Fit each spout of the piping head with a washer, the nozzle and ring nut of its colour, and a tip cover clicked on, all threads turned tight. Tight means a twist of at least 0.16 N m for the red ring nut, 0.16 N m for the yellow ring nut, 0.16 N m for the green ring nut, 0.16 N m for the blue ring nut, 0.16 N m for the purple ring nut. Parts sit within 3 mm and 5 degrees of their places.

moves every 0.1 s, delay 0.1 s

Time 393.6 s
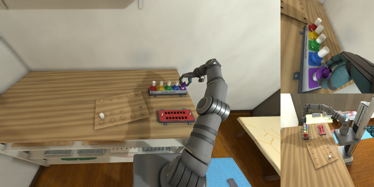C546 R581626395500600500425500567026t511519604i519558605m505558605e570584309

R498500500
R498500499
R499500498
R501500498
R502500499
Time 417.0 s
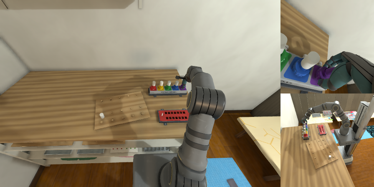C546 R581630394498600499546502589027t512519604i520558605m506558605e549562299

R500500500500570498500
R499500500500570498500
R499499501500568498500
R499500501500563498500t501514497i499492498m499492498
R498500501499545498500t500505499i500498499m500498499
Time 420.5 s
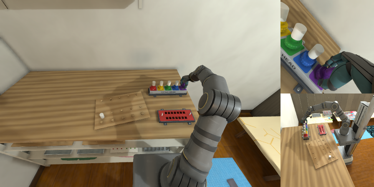C546 R581630394500600498512502599027t512518604i520558605m505558605e555563298

R500501499501570499500
R499500500501570499500
R499500500501570498500
R499500501500570498500
R499500501500569497500
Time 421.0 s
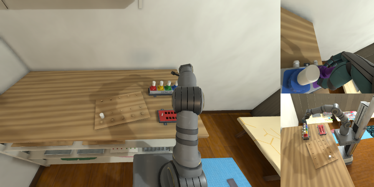C546 R582630394498600499581502559027t513518604i520558605m505557605e538565304

R499499501500567497500
R498500501500555498500t501510498i499495499m500495499
Rt500501500i500501500m500501500
R499500500500507499500t501500500i500502500m500501500
R499500500500478500500t501499500i500502500m500502500
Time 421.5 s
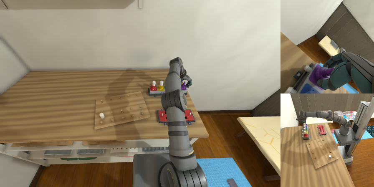C546 R582630394500600500600500491030t511516605i520559605m505558605e535584318

R499500500500455500500t502499500i500502500m500502500
R499500500500441500500t501498500i500503500m500503500
R499501499500434500500t501497500i500504500m500503500
R499501499500432500500i500503500m500504500
R499501499500431500500t500499500
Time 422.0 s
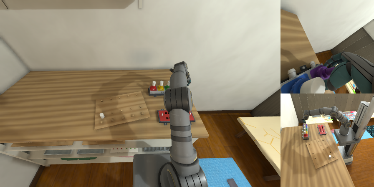C546 R582630394499600499587501549036t513514605i520563605m505562605e534570308

R499499500501431500500i500501500
R500498500502431499500t500501500
R501496501502431500500
R501496501502431500500i500501500
R501495502502431501500
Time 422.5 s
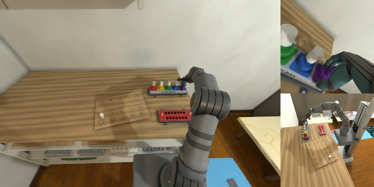C546 R581631394501600498515502599038t513514605i520564605m505564605e552562298

R502496501502431502500t500506500i500496500m500495500
R502496501502432503500
R503498500501440503500m500495500
R503499499501459502500t499500500i500496501m500495500
Ri500496500m500495500
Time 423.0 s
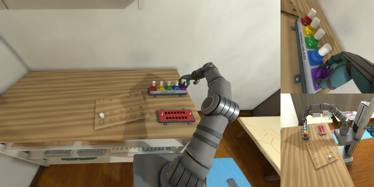C546 R581630395501600500434501576031t514516605i520560605m505559605e570576304

R501501498500491501500i500495500m501500500
Rt499503499i500498499m500498499
Rt500511498i499496499m500495498
Rt501518496i499493498m500490497
R501500500500507500500t502520495i499490498m500488496
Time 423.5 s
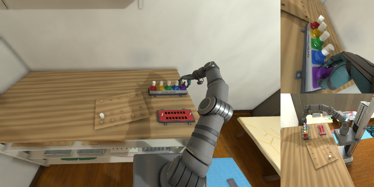C546 R581630394500600500425500566028t513518604i520558605m505559606e572583307

R501500500500525500500t502517496m500489496
R500500500500544500500t502518495m499488496
R500500499500558500500t501515496i498493498m499491497
R501500499500561500500t501513497i498494498m499492497
R501500498500552500500t501514497
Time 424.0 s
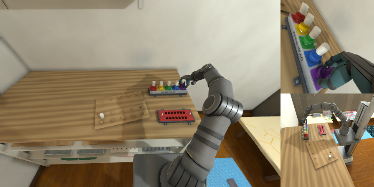C546 R581630395500600500459500591027t513518604i520557605m505558605e568572301

R501500499501540500500t502516496i499493498m500491497
R501500499500530500500t502518496i499491498m500490497
R501500499500525500500t502519495i499490498m500489496
R500500499499523500500
R500500499499527500500
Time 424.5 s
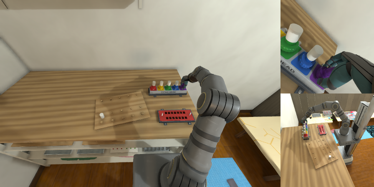C546 R581630394500600500509500600027t514519604i520558605m505559605e557563297

R500501499499539500500t501518495
R500501499499552500500
R500501499499562499500
R500500500500567499500
R500500500500569498500
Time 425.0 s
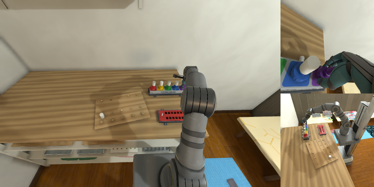C546 R581630394498600499562502579026t514519604i520558605m505559605e544562300

R500499500500570498500
R500499500499569498500
R500499500499564498500t501513497i499493498m500492498
R499500499499545498500t502504500i500499500m500498500
R499500499499521499500t503500500i500502500m500501500
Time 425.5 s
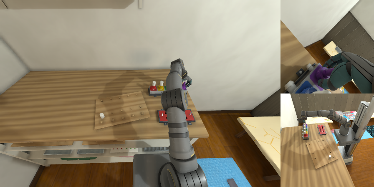C546 R582630395499600501600501502027t510518604i521556605m505558605e534577314

R499500499499489500500t505500500i500503500m500502500
R499500500499463500500t504500500i499503500m500503500
R499500499500445500500t502499500i500503500m500503500
R498501499500436500500t501497500i500506500m500505500
R499501498500433500500i500505500
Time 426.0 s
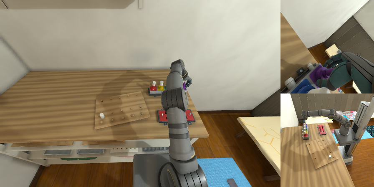C546 R582630394499600500596501527033t514515605i520561605m505561605e533576313

R499501499500432500500t499498500
R499500500501431500500t499500500
R499498500501431500500
R500497501502431500500
R501496501502431500500t500501500
